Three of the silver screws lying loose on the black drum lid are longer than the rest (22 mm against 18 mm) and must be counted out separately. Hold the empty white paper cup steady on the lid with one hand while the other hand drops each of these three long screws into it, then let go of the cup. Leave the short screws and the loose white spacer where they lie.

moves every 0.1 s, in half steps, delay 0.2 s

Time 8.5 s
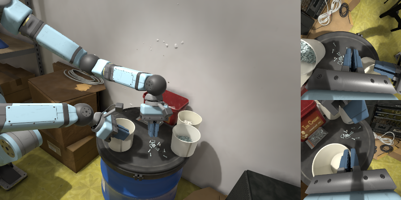C531 R489622387580557519523500403005e374566324 L510612384503589454402493481005e434589474

L414474538476490506500
L421512538482494503500
L432546533488496503500
L449574524
L467584514
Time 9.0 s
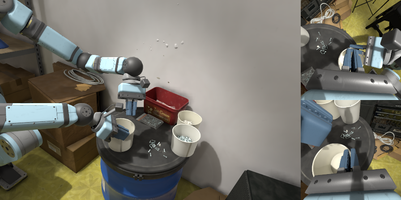C531 R489622387580557519523500403005e374566324 L486608396505577437405485474005e418596496

L483570507500500500500
L493548503500500500510
L496524502
hold
hold
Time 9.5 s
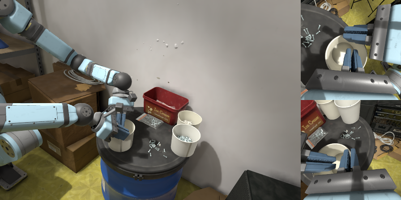C531 R489622387580557519523500403005e374566324 L481623398505577436405484474005e411601500

hold
hold
L504488500
L510474498
L526460495
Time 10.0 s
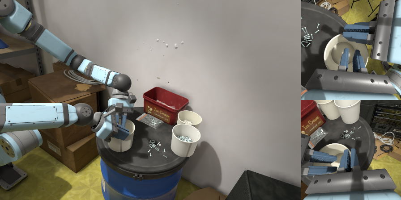C531 R489622387580557519523500403005e374566324 L481622398505577436405484474015e412600500

L544454492501498497500
L565470490505494496500
L579494486508488492500
L587522485511484489500
L588544487515480485500
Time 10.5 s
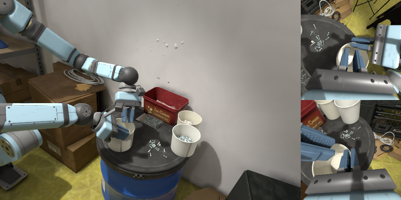C531 R489622387580557519523500403005e374566324 L493614396509578438405487470015e420597492

L583558486516478482500
L579564486516478482500
L571564487517478484500
L561560490515480485500
L543546495512486486500
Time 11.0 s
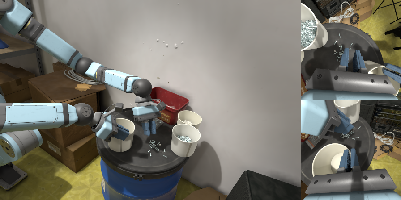C531 R489622387580557519523500403005e374566324 L516627392530583453412505453015e427597477

L527532497508490492500
L512516497
hold
hold
hold
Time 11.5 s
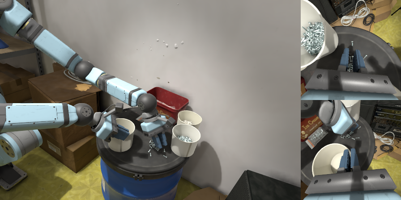C531 R489622387580557519523500403005e374566324 L525636391540584463418515445015e428597470

hold
L501508502
L501516502
L499518503
L498516501
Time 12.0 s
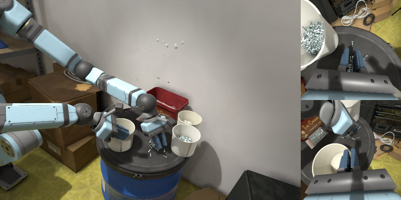C531 R489622387580557519523500403005e374566324 L525638391540584463418515445015e428598470

L500514500
L502512499
L505506496
L509502490
L511502489
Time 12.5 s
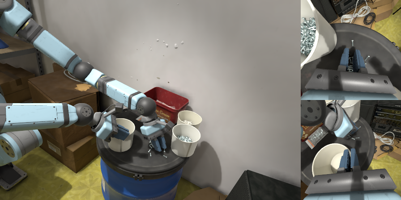C531 R489622387580557519523500403005e374566324 L525641391540584463418515445015e427598469

L509502490
L506496493
L503490497
L497490497497500503500
L493494494494500507500
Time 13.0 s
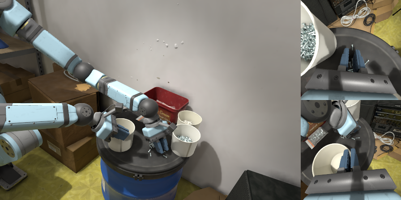C531 R489622387580557519523500403005e374566324 L527640388540584463418515445015e429597466

L491496495493500509500
L491496495495500509500
hold
hold
L500500500498500501500
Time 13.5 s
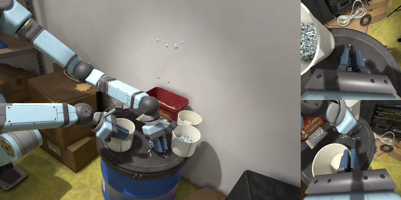C531 R489622387580557519523500403005e374566324 L525638387535585459417508445015e429597466

hold
hold
L500506500
L500512500
L500516500
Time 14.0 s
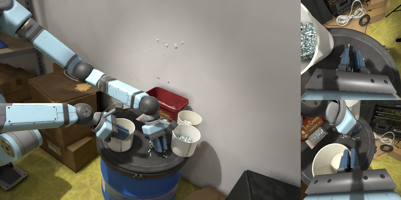C531 R489622387580557519523500403005e374566324 L525638387535584459417507444015e429598466

L501514502
L501510502
L500508500
hold
L500504500
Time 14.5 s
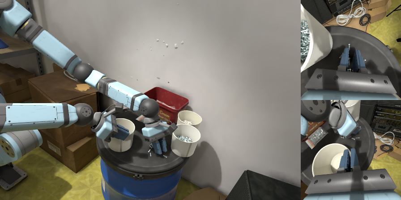C531 R489622387580557519523500403005e374566324 L525642387534584459417507444015e428598465

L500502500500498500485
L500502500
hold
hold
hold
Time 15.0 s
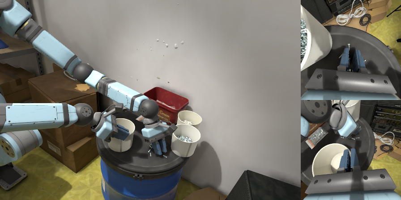C531 R489622387580557519523500403005e374566324 L525642387535584459418507444006e428598465

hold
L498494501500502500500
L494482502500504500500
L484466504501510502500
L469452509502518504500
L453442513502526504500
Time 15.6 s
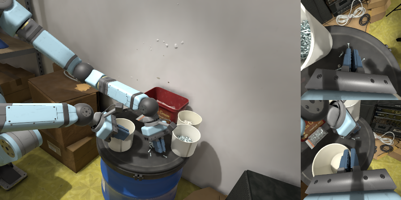C531 R489622387580557519523500403005e374566324 L523638388533585458415507447006e428598468

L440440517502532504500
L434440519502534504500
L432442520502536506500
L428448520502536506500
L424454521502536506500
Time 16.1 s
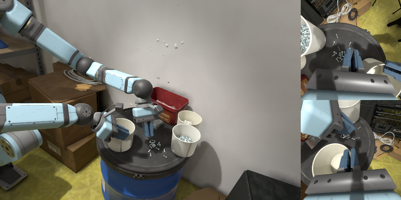C531 R489622387580557519523500403005e374566324 L505620393515586452403504477000e427594483

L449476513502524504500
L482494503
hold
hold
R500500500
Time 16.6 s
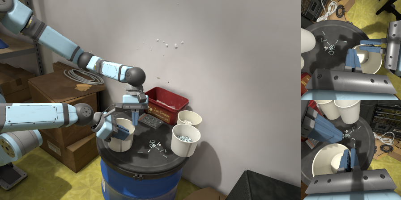C531 R489622387580557519523500403005e374566324 L496615395507587451400503491000e426592490

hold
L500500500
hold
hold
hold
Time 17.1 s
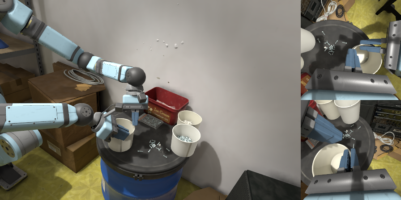C531 R489622387580557519523500403005e374566323 L496615395507587451400503491000e426592490

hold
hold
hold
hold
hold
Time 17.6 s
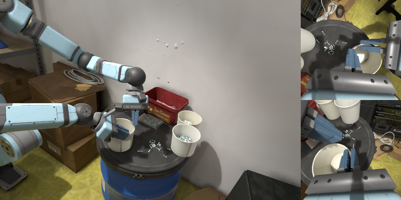C531 R489622387580557519523500403005e374566324 L496615395507587451400503491000e426592490

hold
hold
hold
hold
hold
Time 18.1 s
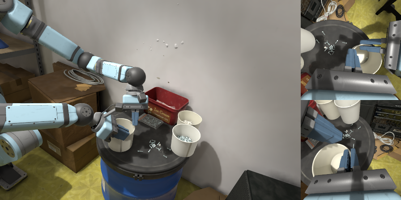C531 R489622387580557519523500403005e374566324 L496615395507587451400503491000e426592490

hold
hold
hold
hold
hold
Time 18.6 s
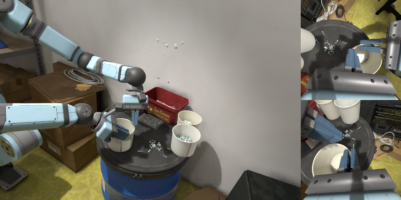C531 R489622387580557519523500403005e374566324 L496615395507587451400503491000e426592490

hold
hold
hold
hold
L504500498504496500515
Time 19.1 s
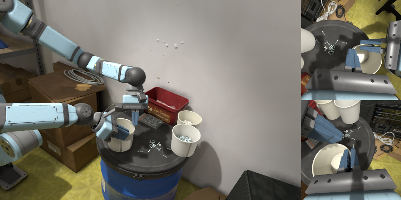C531 R489622387580557519523500403005e374566324 L496615395507587451400503491000e426592490

L507500497509490501500
L515498494514484503500
L520498491519478503500
L522500491522472506500
L521502489523472508500
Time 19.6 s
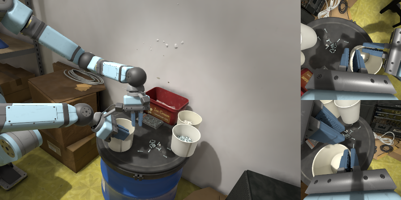C531 R489622387580557519523500403005e374566324 L499615394511592462402503479015e429591485

L521504489523472508500
L521508489523472508500
L519512490522472510500
L515516489521472513500
L511518491521472513500
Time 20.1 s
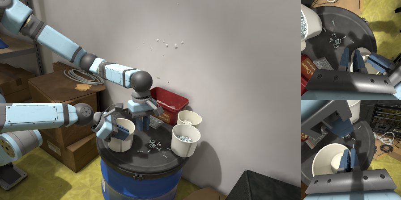C531 R489622387580557519523500403005e374566324 L506617391509599488413502451015e435588472

L506522493521472513500
L502524495519470514500
L498524494518472516500
L496524495516472517500
L494524496516472517500
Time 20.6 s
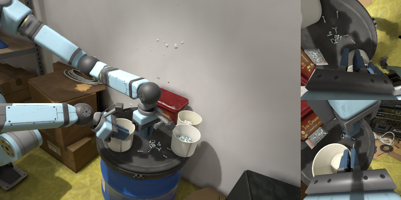C531 R489622387580557519523500403005e374566324 L506623389497600505427501432015e438586458

L491524499515472520500
L491522499515472520500
L489522500512472519500
L487524501510472519500
L487522501509472522500
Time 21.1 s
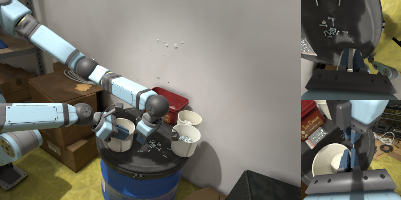C531 R489622387580557519523500403005e374566324 L504630389476596515448501414015e439585446

L487520499509472522500
L487520501509472520500
L487520501506474519500
L490514502504482516500
L494508500502488510500
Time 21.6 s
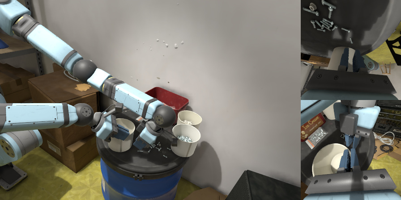C531 R489622387580557519523500403005e374566324 L500636389451586513475500403015e439583437

L498504501502494504500
hold
hold
L503508503
L504516505
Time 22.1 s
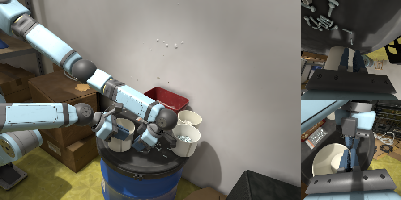C531 R489622387580557519523500403005e374566324 L500637389448585512478500402015e439582435

L503518503
L503518501
L502514499
L500510500
L500506500
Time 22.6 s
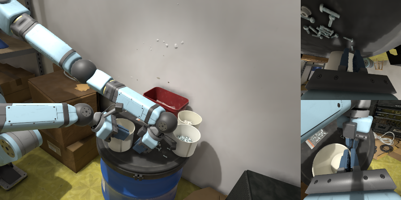C531 R489622387580557519523500403005e374566324 L501641390448585512478500402015e439581433

L500504500
L500502500
hold
L500502500500500500485
hold
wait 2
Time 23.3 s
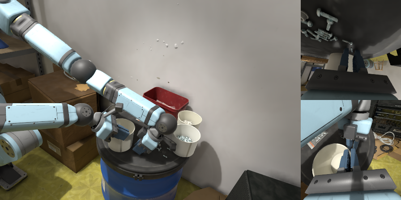C531 R489622387580557519523500403005e374566324 L501642390448585512478500402002e439581432

hold
hold
L498492501
L499480503498502501500
L500456504494506500500
L500434504490510498500e508502551
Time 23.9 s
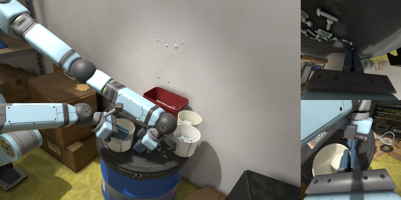C531 R489622387580557519523500403005e374566324 L500640390448585512477500403002e439582434

L496416510486516497500e522482578
L487406516483520501500e529464594
L477406523479522502500e527458599
L466414527479522502500e517460597
L451430534480524504500e506466597
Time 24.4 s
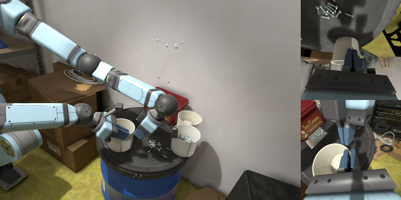C531 R489622387580557519523500403005e374566323 L498620393451587508464489407002e444576455

L442454538479524507500e502468597
L440496534480524509500e495474587
L446534527480524509500e493480566
L462562514482522510500e496484536
L480574504484520509500e496504506
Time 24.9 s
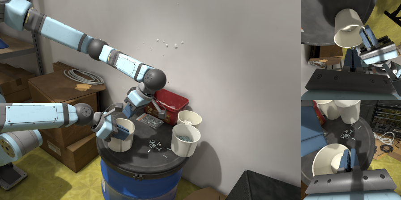C531 R489622387580557519523500403005e374566323 L484609402449586503445470422002e444569479

L492562497487516505500e494518492
L498542496491510504513e495516489
L501518497
hold
L500500500
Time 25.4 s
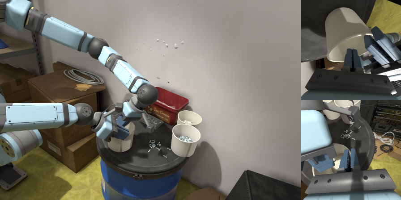C531 R489622387580557519523500403005e374566324 L480624402444583501437458435002e444571479

hold
hold
L503494501502504499500
L505484502506510498500
L512474502509518496500
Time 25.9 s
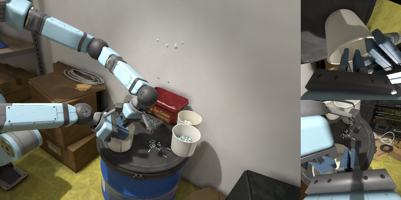C531 R489622387580557519523500403005e374566324 L480624402444583502436458435015e444571478

L518468501511526495500e521466474
L527470502515530494500e525454468
L536476504516530491500e527452460
L542486506514530492500e522454460
L546494507514530492500e519456457
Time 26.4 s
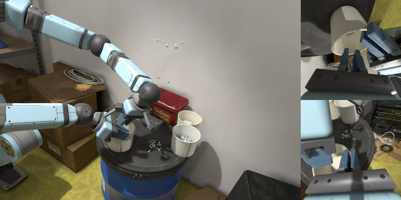C531 R489622387580557519523500403005e374566324 L485617403451584521422468447015e449561471

L548502506513532490500e517464454
L546508507513532490495e512476456
L544514507513532490500
L544518505511532489500
L544520505511532489500
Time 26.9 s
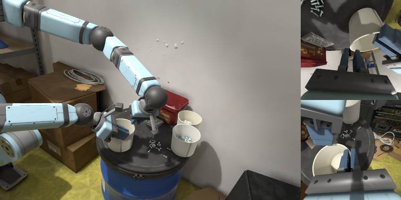C531 R489622387580557519523500403005e374566324 L498617405468583545407480469010e453553459

L544522505511532489500
L542522506511532489500
L539524505510532487500
L536528504508532488500
L536528504508534488500
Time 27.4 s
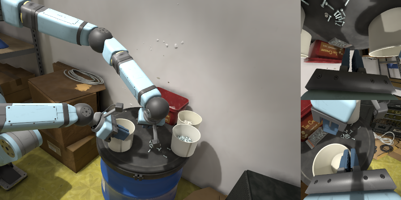C531 R489622387580557519523500403005e374566324 L510623406492580559400492498010e453553451

L535530505507534486500
L533532506505532487500
L530532505506530489500
L525530502506528489500e498502496
L515524500503522492500
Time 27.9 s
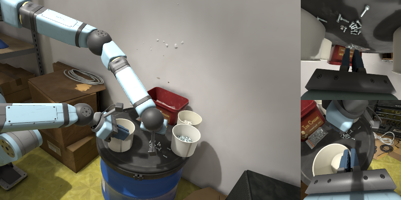C531 R489622387580557519523500403005e374566324 L520631408521575563404502528010e452556449

L509514501502514495500
hold
hold
L500500500
hold
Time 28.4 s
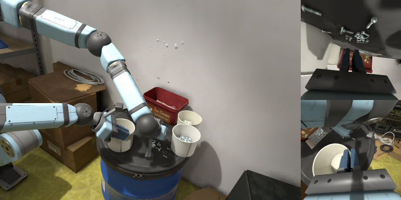C531 R489622387580557519523500403005e374566324 L523636408534572561409507542010e452556449

L502500499
L505504496
L508508494
L508510494
L507510497
L506514498
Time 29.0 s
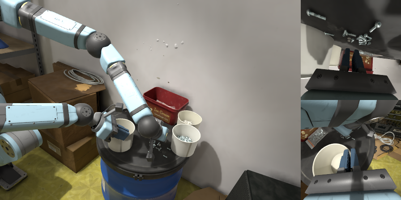C531 R489622387580557519523500403005e374566324 L525637407533572561409507542010e452557446

L502518499
L499516498
L500510500
L500506500
L500504500
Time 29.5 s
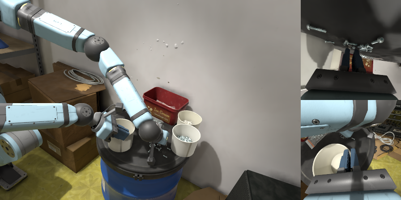C531 R489622387580557519523500403005e374566324 L525641407533572561409507542010e451560444

hold
hold
L500502500500500500490
hold
hold
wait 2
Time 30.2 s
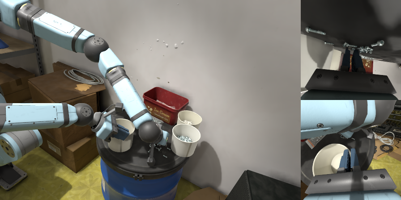C531 R489622387580557519523500403005e374566324 L525641407533572561409507542002e450560443

hold
L500494500
L498484501498496501500
L496472500498488501500
L488466498497482503500
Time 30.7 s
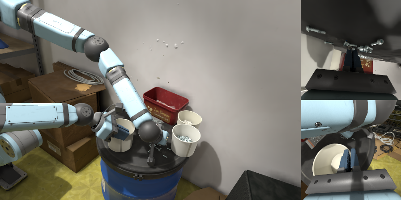C531 R489622387580557519523500403005e374566324 L525640407533572561409507541002e451560444

L481464497496474506500
L478466499494468507500
L472470496495466509500
L471472497495464509500
L468474496494464507500
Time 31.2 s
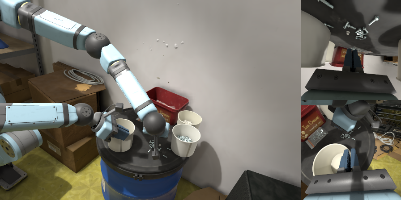C531 R489622387580557519523500403005e374566324 L520630406513576564401503516002e452556445

L466474497492466506500e507488512
L466476497492466506500
L466476497492466506500
L466478497492464506500
L464478496492464506500
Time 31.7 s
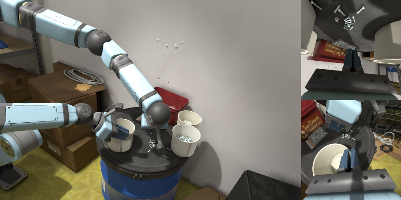C531 R489622387580557519523500403005e374566324 L510623405488580558402497483002e453554449

L464480496492466506500
L461482495491466504500
L461484495491464504500
L461486495491464504500
L459490496490466502500e495502545
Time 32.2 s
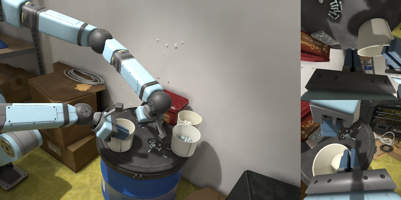C531 R489622387580557519523500403005e374566324 L500618404467584543413491451002e452555458

L459492496490466502500
L459498496488466503500
L459504496488466503500
L462512497489466500500
L468520496489466500500
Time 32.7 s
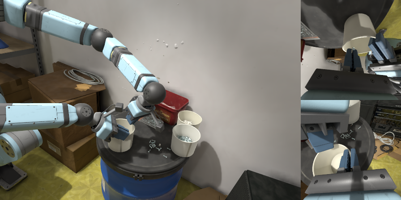C531 R489622387580557519523500403005e374566324 L488616403454586521434483427002e450558471

L475528498489466500500
L482530499491470499500
L488526498493478499500
L494518500496486500513
hold
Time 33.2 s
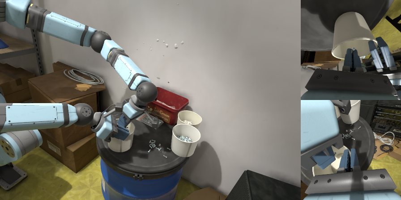C531 R489622387580557519523500403005e374566324 L482623402452588500457476413002e446563481

L500502500500498500500
hold
hold
hold
R500500500500500500490 L503490501498494494500
